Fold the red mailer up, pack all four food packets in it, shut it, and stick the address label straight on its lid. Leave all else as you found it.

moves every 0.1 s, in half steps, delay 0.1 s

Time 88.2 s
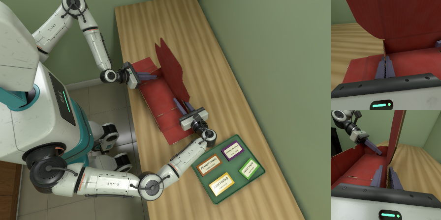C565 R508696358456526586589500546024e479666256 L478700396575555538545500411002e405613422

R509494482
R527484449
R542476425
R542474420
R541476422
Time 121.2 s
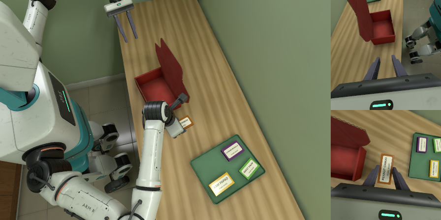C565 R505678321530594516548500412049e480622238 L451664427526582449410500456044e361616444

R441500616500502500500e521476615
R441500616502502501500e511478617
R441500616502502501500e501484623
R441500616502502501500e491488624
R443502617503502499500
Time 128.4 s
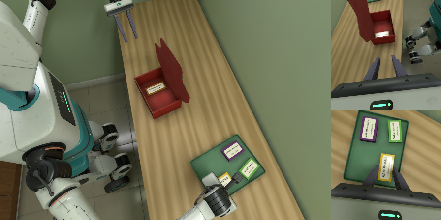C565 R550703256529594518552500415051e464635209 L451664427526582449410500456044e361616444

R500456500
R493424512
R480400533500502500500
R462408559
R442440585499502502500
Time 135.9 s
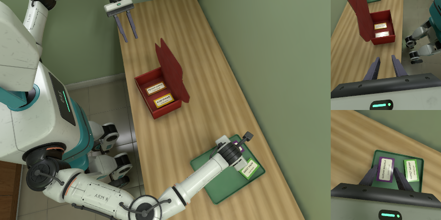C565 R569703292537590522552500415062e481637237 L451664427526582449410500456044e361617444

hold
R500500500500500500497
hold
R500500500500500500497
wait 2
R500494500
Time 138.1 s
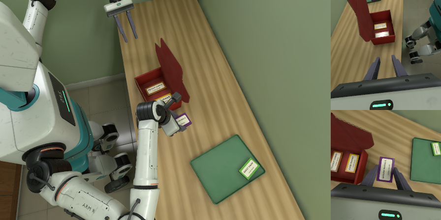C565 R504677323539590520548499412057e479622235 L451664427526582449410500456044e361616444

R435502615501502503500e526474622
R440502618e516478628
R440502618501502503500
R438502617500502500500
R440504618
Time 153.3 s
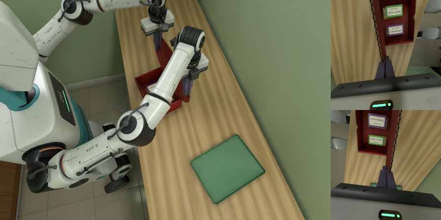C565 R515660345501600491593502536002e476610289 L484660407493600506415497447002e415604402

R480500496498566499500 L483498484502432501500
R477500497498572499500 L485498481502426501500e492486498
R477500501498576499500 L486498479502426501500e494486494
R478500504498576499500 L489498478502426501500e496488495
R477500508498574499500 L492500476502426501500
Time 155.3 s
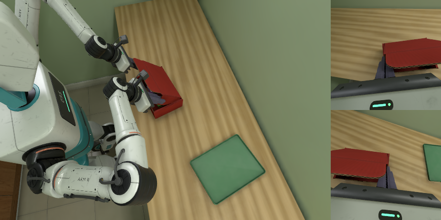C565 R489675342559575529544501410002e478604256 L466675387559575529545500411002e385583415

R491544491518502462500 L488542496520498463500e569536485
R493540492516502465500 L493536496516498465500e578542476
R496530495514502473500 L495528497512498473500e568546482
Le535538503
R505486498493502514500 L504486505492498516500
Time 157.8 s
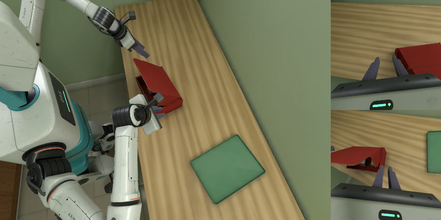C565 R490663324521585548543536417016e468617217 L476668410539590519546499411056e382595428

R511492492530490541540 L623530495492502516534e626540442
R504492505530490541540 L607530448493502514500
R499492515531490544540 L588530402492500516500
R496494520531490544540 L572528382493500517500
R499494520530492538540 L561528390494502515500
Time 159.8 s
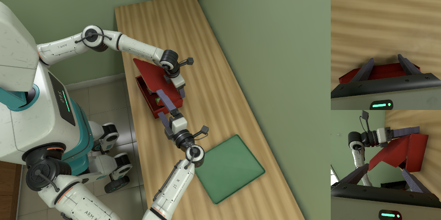C565 R485663339454523586498596473127e473639220 L510701374517598508544500410090e427625388

R473516551501500498471
R478510525505500487500
R483510502509500475460
R488514493508500468473
R492514494508500463490
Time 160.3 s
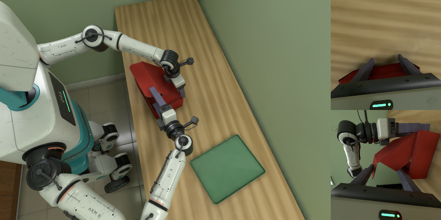C565 R480667345458526587513597478086e473640220 L510701374517598508544500410090e427625388

R495514497504502466490 L498502499501500498500
R498516499497502471490e493484487 L498502499502500496500
R502518501488502480490e502476501
R506518501481502490490
R510518503472502501490
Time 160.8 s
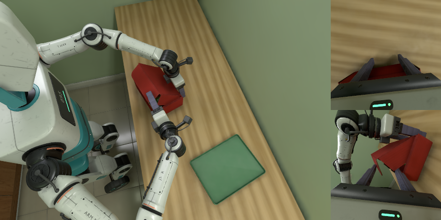C565 R479671344465537586531591473067e471637218 L510701374519598509545500411090e426624389

R510514503463502510500
R511510501453502511500 L503500499502502496500
R512510495447502506509 L504498500504502493500
R510514489449502493500 L506498501507502486500
R508518484455502483512 L510496503510502481500
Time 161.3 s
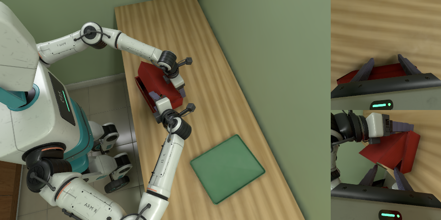C565 R481674343464566566527575440071e477624229 L511701374524596512545500411090e425622391

R504528484466502475500 L512492507514502473500
R502538483477502470500 L514490507516502470500e484452509
R502540488494504468500e489478487 L512490507517502468500e486452501
R501540494507504470500 L512488507518502466500e487464502
R500538496510502476500 L512488504517500468500e490482506
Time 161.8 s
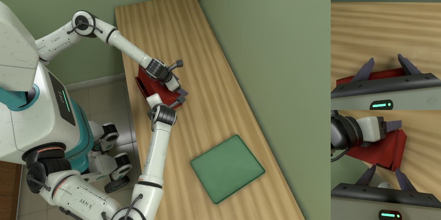C565 R480682340485581556544557430073e475617229 L515697376549584524544500410090e422611394

R497534496507502483500 L510490503516500470500e494494506
R494528494505502491500 L510490503513502471500e497500510
R491520491 L507490504513502471500e499506511
R487502473 L507488504517500468500e503516508
R489480453 L509486505518502466500e506518501
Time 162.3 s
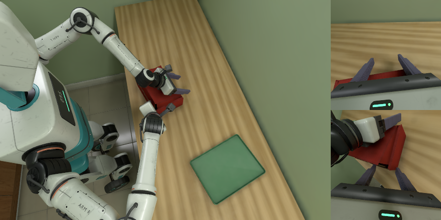C565 R478688337492579560548556433073e473619224 L517694377568565534545500411090e421612396

R495460436 L508484502518502466500
R504448432 L506484501517500468500
R511448436 L504486500513500471500
R514456444 L504488500511502474500
R509474466
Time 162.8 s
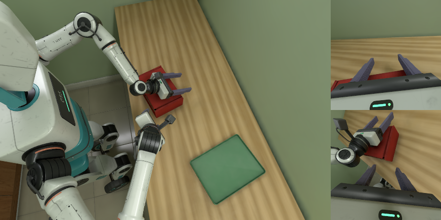C565 R479675321492579560548556432073e462624208 L519689378582540540544499410090e423615394

L500502500506500494500
hold
L500504500501500498500
hold
R507496499500500500460 L500500500503502499460
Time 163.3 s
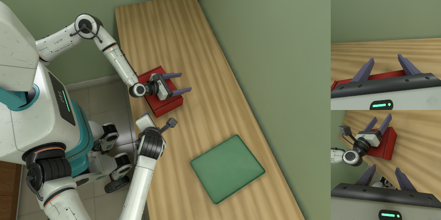C565 R479674319492580560548556432073e461624207 L519689378583539540544500410090e423616394

R533476497500500500460 L498478499506516510460
R560452498500500500460 L494456499508532523460
R570442496 L489442499509540530460e444426554
R567446497 L483444498510542532470e440442559
R542466497498500499473 L475448500508542531500e438456562
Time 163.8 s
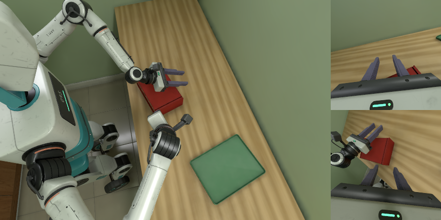C565 R493663318491580560548556432035e464620212 L516678378582554521517513402050e412602404

L464456504508542531500e439464556
L453470507511542531500e442464542
R500502500 L446482508511540531500e447470531
L444486511511540531500
L444488511510542532500
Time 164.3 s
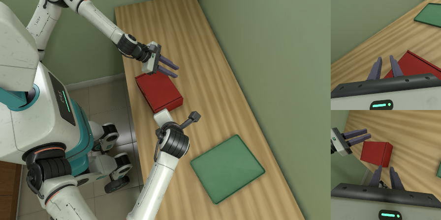C565 R495662318491580559548555432029e465619213 L504670380567574498474521406030e398594416

L444490511509542534500
L443492510509542534500
L441492509510542532500
L441492509510542532500
L443490510510542532500
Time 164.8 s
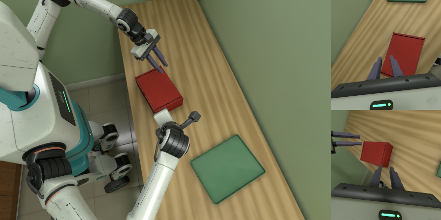C565 R495661318491580559548555432029e465619213 L488667383539591485436515425030e394599423

L443490510510542532500
L443488510510542532500
L447490510509538530500
L467494507506524519500
hold
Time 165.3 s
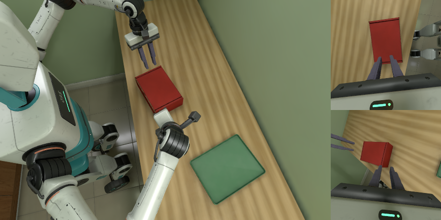C565 R495662318491580559548555432029e465619213 L475664385509598484412500452030e398600421

hold
hold
B500500495
B500500481
R501500498 L501500498 B500500463
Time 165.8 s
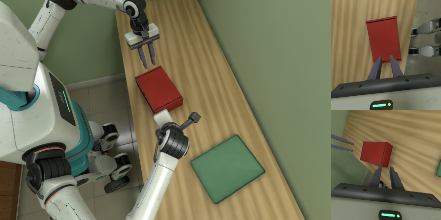C565 R495661315493580559546555431029e463619211 L476664383508598484411500454030e401600420

L502500496 B500500450
R500500496 L502500496 B500500445
B500500449
B500500462
R501500503 B500500480
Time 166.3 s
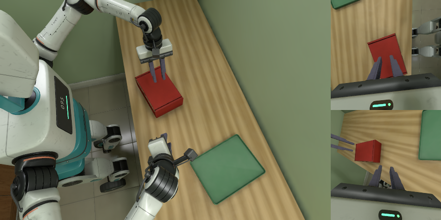C565 R494661292504580560533556424029e443619195 L488664362505598483404499471030e420600412

R501500504500500500500
L499500504
hold
hold
hold
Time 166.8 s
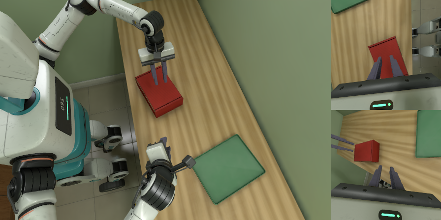C565 R494661291504580560532556423029e442619195 L488664361505598483404500472030e421600412

E496500
E477500
E450500
E428500
E427500
E447500
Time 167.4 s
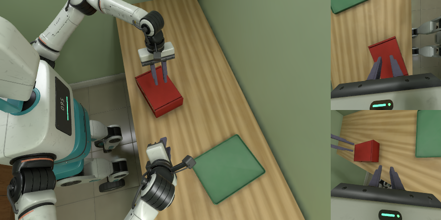C565 R494661291504580560532556423029e442619195 L488664361505598483404500472030e421600412

hold
hold
hold
hold
hold
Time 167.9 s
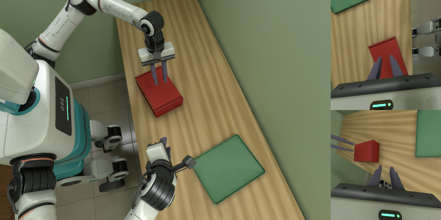C565 R494661291504580560532556423029e442619195 L488664361505598483404500472030e421600412

hold
R498506446510520497500 L482500531500492500500
R496512392520540494500 L463500561500484500500
R492512370525546492500 L453498572500480500500
R494512372523546492500 L455498572500480500500
R498516374522546494500e359606473 L460502573500480500500
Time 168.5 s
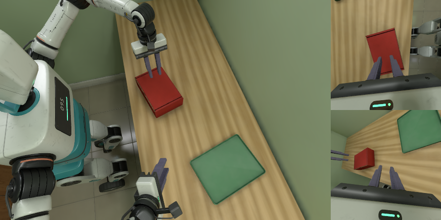C565 R492664266529568567512567427029e414640180 L480664376507598484409500459030e410601424

R496514372524546494500e365602496 L461502567502482500500
R494514372524546494500e373592514 L473500540502490502500
R496514372522548494500e386578527 L491498515
R498516372522548494500e398566536
R498516372524546494500e413556541
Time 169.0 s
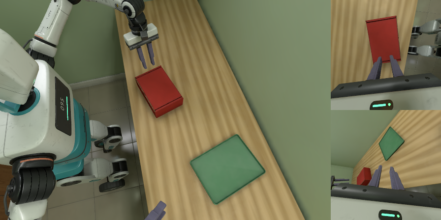C565 R491668231561551560487582444029e381664184 L475664385508599485413500452030e402601430

R496514372524546494500e427548542 L500502500500500500500
R496514372522546494500e439540541
R496514372522548494500e451534540 L500500500
R496514374524548494500e463530535
R500516374524546494500e472526530
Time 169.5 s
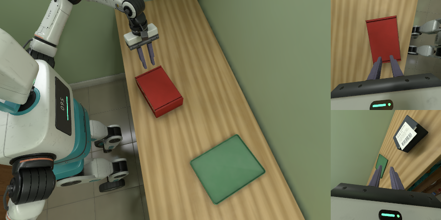C565 R489672196586535537474593473029e366675196 L474664385508599485413500452030e402601430

R509522381524546494500e475506518
R542546419524548494500e480478498
R569564459520546494500e495472484
R551546488512528495500e505482486
R518516501504510498500e502492494
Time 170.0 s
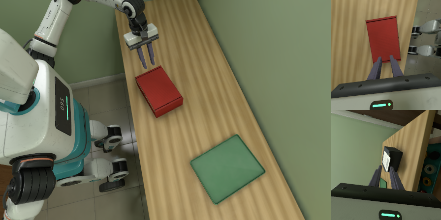C565 R499683177596525508474597501029e363673196 L475664385508599485413500452030e402601430

hold
hold
hold
R502500502
R510502503
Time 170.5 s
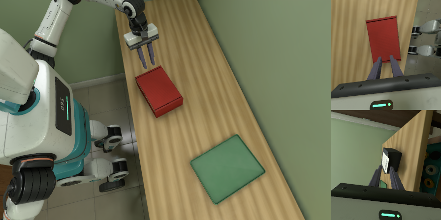C565 R500683178596525507474597502029e363673195 L474664385508599485413500452030e402601430

R526506504500498500500e518480479
R534508503e526476474
R532510502
R530510504
R530508502
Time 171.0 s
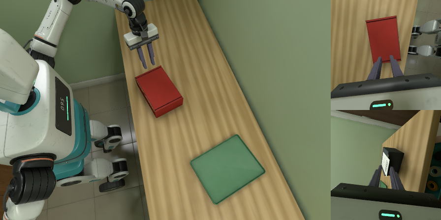C565 R507685179596525508474597502029e369669190 L474664385508599485413500452030e402601430

R522506502500500500470
R510502501
hold
R500500500
hold
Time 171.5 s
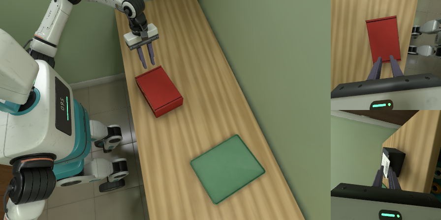C565 R511685179597525508475597502000e372668189 L474664385508599485413500452030e402601430

hold
R494500500
R484492501500500502500
R470472502
R458446501e462480507
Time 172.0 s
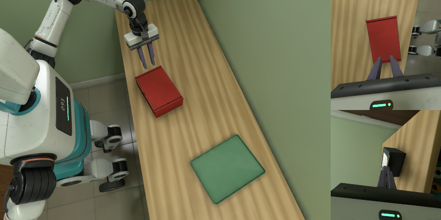C565 R507682179596526508474597501000e369666189 L474664385508599485413500452030e402601430

R453428514500490500500e465492513
R449416536500474500500e475508514
R453428570502462500500e491516511
R470460603502458498500e504518506
R485486619502458498500e514516501
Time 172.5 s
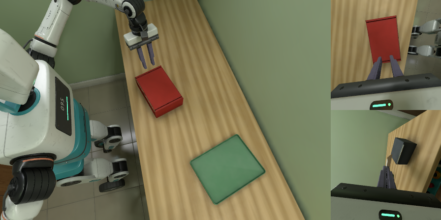C565 R496665193592526530474597496000e364667192 L474664385508599485413500452030e402601430

R492500627502458498500e524516498
R494502627502458498500e530514494
R492504627502458500500e535510489
R492506627500458500500e541506485
R492504625500460500500e549500482
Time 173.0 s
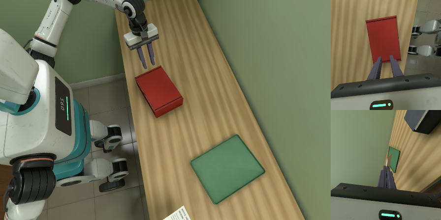C565 R494666227574524563478597488000e372670190 L474664385508599485413500452030e402601430

R492504625502460500500e557496482
R492504625502460500500e567488479
R492504625502458498500e577484478
R492504625502460498500e587480481
R493504623500460500500e596454477
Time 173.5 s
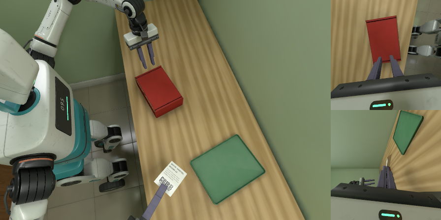C565 R492667262545523586485597482000e390666184 L474664385508599485413500452030e402601430

R492504625500460500500e614410473
R493504619502462500500e625380482
R494506607502466500500
R497506596500468498500
R498508604500468500500e639400558
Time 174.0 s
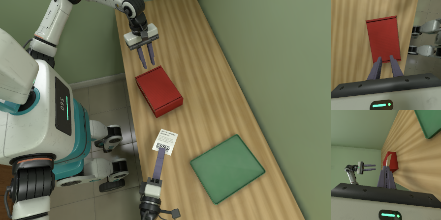C565 R490668293512522597493597478000e424634183 L474664385508599485413500452030e402601430

R497506617500464500500e632448576
R492506629502460500500e631486592 Le498498498
R492502631502460498500
R492502625502462500500
R494504625502462500500
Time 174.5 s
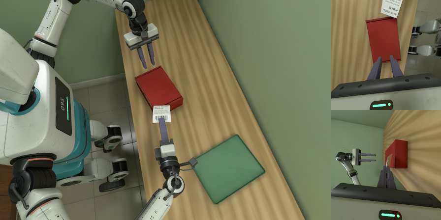C565 R489670326477521595501598478000e458628209 L474664385508599485413500452030e402601430

R494504625502460498500
R494504625500462498500e564514660
R493504613500466498500e544518659
R494504599500470500500e524528651
R496502583500476500500e508532636
